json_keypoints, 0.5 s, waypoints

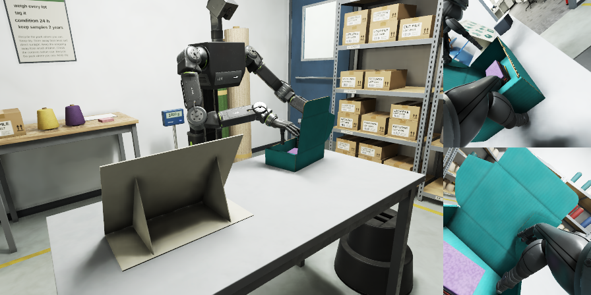R 533 -19 927, 39 9 -92, 91 11 40, 81, tips 13 -11 103, 18 91 104, 3 89 105, -10 90 102, -23 88 86. L 475 167 816, 0 5 -100, -6 100 4, 27, tips 13 -20 105, 18 -58 105, 3 -60 105, -11 -59 102, -23 -61 92. Base. Camera 1233 -1080 1281, -71 64 -29, 68 73 -5
{"right": {"points": [485.8, -29.3, 1036.8, 486.7, -24.4, 906.8, 578.3, -13.2, 946.8], "thumb": [13.0, -10.5, 103.3], "index": [18.2, 90.8, 103.5], "middle": [3.4, 89.3, 105.0], "ring": [-10.5, 89.9, 102.2], "little": [-23.1, 87.8, 85.7]}, "left": {"points": [474.2, 161.3, 935.7, 473.3, 190.1, 816.9, 476.1, 143.3, 814.8], "thumb": [13.1, -19.8, 104.5], "index": [17.7, -58.3, 105.3], "middle": [3.5, -60.1, 105.4], "ring": [-10.8, -59.4, 102.4], "little": [-23.1, -60.9, 91.7]}, "base": [0.0, 0.0, 0.000]}

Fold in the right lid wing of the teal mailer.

{"right": {"points": [476.0, -84.6, 1040.9, 477.9, -75.3, 917.0, 533.6, -49.2, 936.6], "thumb": [12.6, 12.5, 104.5], "index": [17.6, 67.5, 105.3], "middle": [3.5, 65.3, 105.0], "ring": [-10.4, 66.6, 102.3], "little": [-23.1, 72.5, 92.0]}, "left": {"points": [473.3, 159.9, 923.2, 471.4, 195.3, 805.3, 474.8, 140.8, 801.6], "thumb": [13.5, -20.3, 104.5], "index": [17.7, -72.3, 106.9], "middle": [3.5, -62.6, 107.3], "little": [-23.1, -60.5, 91.7]}, "base": [-0.1, 0.1, 0.000]}
